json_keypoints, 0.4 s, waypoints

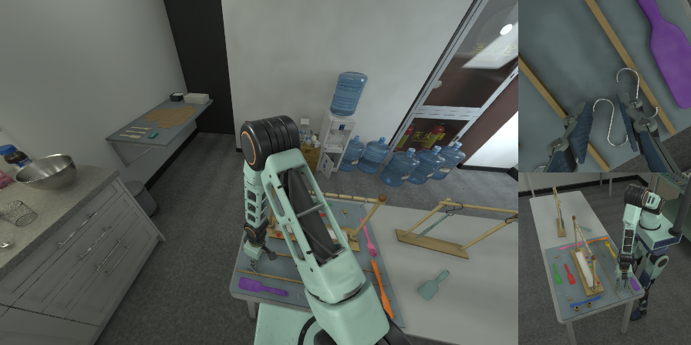R 307 213 791, -1 0 -100, -95 32 1, 34. Base. Camera 2 149 1599, 73 13 -67, 17 -98 0
{"arm": {"points": [308.1, 213.0, 911.1, 332.3, 204.4, 790.8, 281.1, 221.6, 791.5]}, "base": [0.0, 0.0, 0.000]}

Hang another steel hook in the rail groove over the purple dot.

{"arm": {"points": [308.1, 209.9, 896.0, 332.1, 200.7, 775.7, 281.1, 218.3, 776.3]}}
